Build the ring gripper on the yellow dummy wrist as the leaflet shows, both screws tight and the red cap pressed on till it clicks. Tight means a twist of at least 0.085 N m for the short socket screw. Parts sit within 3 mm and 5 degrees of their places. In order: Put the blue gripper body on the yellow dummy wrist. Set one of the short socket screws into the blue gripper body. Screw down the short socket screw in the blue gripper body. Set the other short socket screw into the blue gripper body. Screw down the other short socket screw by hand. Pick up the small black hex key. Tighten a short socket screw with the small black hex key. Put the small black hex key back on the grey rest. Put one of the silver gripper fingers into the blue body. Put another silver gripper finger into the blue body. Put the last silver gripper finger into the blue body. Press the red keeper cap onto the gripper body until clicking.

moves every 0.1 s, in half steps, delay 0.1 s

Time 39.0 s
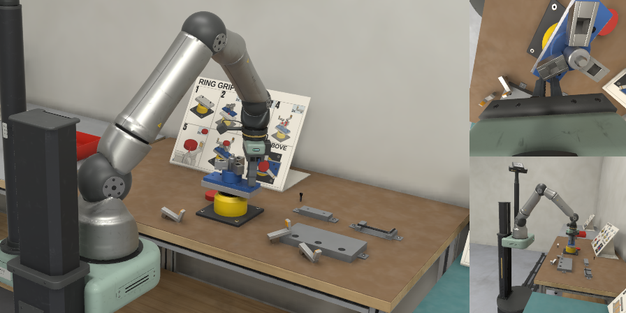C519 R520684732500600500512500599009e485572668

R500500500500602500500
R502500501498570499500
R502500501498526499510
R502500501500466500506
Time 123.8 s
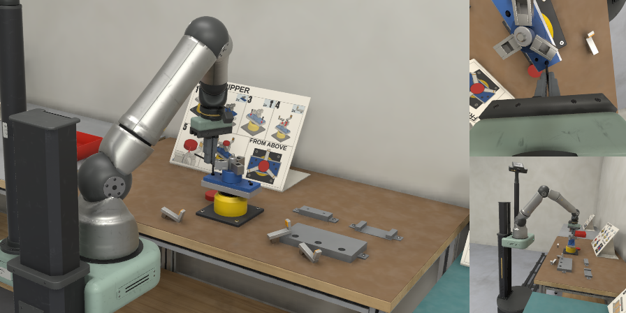C519 R491677753498600501419499442004e489576672

R497502497498488499500
R495500496500488500500
R497496497499490502500
R498488499499494502500
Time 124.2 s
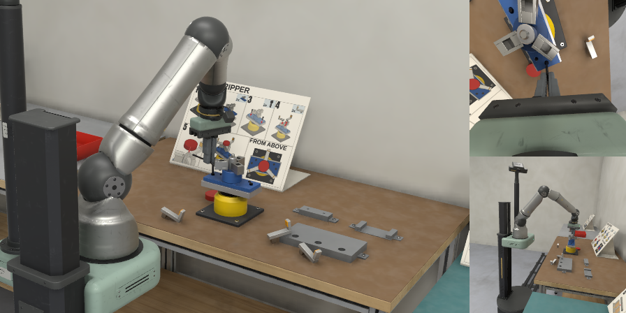C519 R491677752498600500424499435004e489576672

R498474499
R500456500
R507432498500502500500
R515414494500508500500
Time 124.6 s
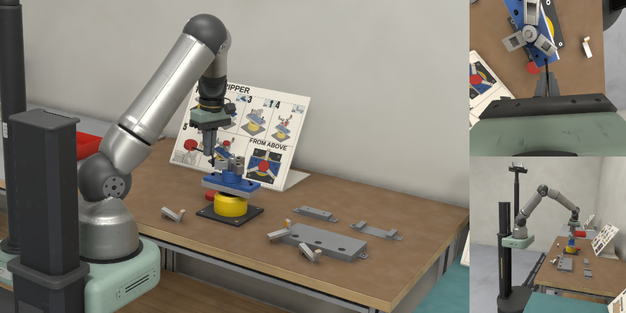C519 R491669752498600500424498435004e488574670

R539410483500522500500e485476465
R564424475500538500500e493480464
R587460465500550500500e503490471
R597500460500556500500
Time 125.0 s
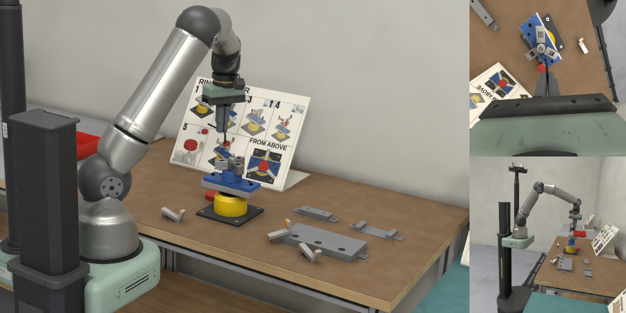C519 R504651747498600501410499457004e485568662

R586544464500550500500
R564574475500538500500
R537582486500522500500
R516572493500510500500
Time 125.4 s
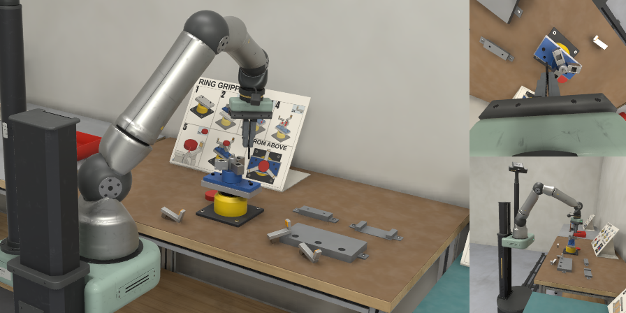C519 R518665741498600501401498485004e491572661

R505550497
R500532500
R499516502
hold
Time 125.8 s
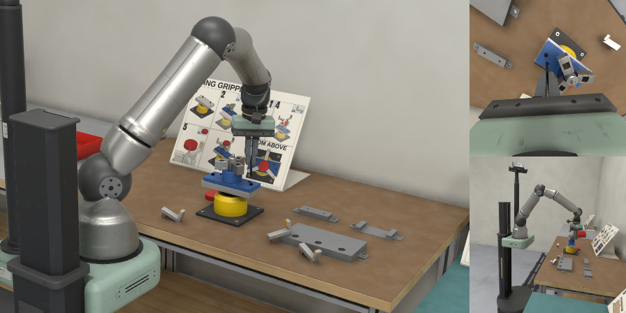C519 R519673740498600501401498486004e493575663

R500502500
hold
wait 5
R500504490
R502508481500500503500
